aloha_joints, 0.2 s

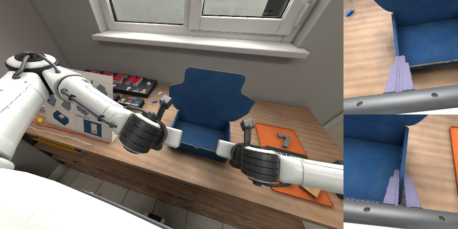R joints 76 37 -99 129 -149 87 -84, 464 -116 825, 63 0 -78, 0 -100 0, 8. L joints 93 38 -103 141 47 -91 106, 410 124 884, 60 0 -80, 0 -100 0, 0. Torso joints 305. Base. Camera 146 26 1276, 67 22 -71, 32 -95 0
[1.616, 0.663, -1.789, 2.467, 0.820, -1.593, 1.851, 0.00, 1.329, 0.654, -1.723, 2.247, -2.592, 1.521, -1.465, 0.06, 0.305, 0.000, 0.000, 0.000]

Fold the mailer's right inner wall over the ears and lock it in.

[1.618, 0.571, -1.709, 2.330, 0.970, -1.560, 1.800, 0.00, 1.325, 0.661, -1.723, 2.238, -2.580, 1.503, -1.471, 0.03, 0.305, 0.000, 0.000, 0.000]
